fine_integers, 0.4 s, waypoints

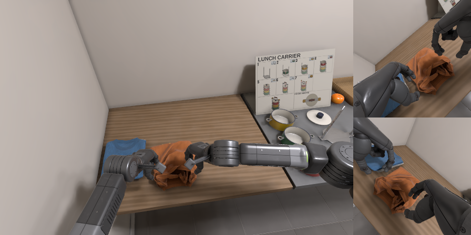R 615 73 107, 2 14 -99, 100 8 3, 35, tips 15 21 125, 24 72 125, 6 72 126, -10 40 66, -22 39 60. L 648 219 107, -3 -14 -99, -90 44 -3, 35, tips 15 -22 124, 24 -72 126, 7 -72 125, -10 -40 66, -22 -39 60. Base. Camera 230 244 764, 69 -21 -69, -33 -94 -4
61530,7287,10709,-20672,-22450,-1800,3542,1509,2148,12455,2396,7168,12540,640,7212,12558,-1020,4030,6603,-2165,3866,5973,64777,21925,10742,16036,-25834,1526,3488,1512,-2191,12405,2376,-7162,12555,650,-7196,12498,-1024,-4008,6606,-2167,-3866,5998,0,0,0

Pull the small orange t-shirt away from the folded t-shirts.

60919,9490,10730,-20860,-22332,-1833,3553,1525,2157,12457,2389,7238,12606,666,7226,12528,-1027,4075,6595,-2141,3867,5973,64457,24074,10787,15914,-25986,1536,3492,1504,-2189,12405,2378,-7144,12552,569,-7254,12525,-1041,-4026,6556,-2140,-3865,6005,525,-2701,109
